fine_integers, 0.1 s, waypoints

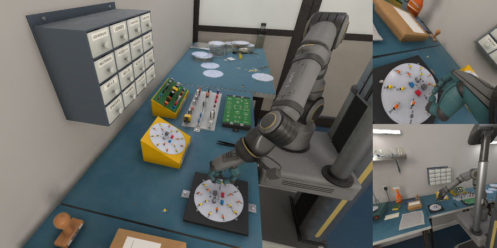R 310 329 34, 0 0 -100, 99 11 0, 0, tips 15 28 90, 16 44 92, 6 37 59. Base. Camera 325 704 488, 18 -80 -58, -97 -22 1
30999,32883,3407,20914,23403,-48,0,1456,2836,9016,1578,4421,9170,556,3686,5895,0,0,0

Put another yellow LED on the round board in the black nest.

31270,32932,2855,20957,23428,-13,10,1483,2959,8954,1544,4171,9099,545,3677,5938,-11,-52,0
